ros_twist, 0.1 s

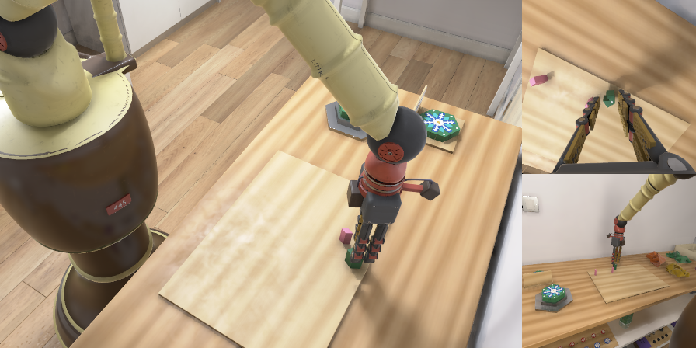R 668 256 77, 0 0 -100, 68 -73 0, 37. Camera 855 -209 773, -47 48 -74, 71 70 1

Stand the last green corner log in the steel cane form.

twist: {linear: {x: -0.001, y: 0.000, z: -0.044}, angular: {x: 0.00, y: 0.00, z: 0.00}}
gripper: {position: 0.037}
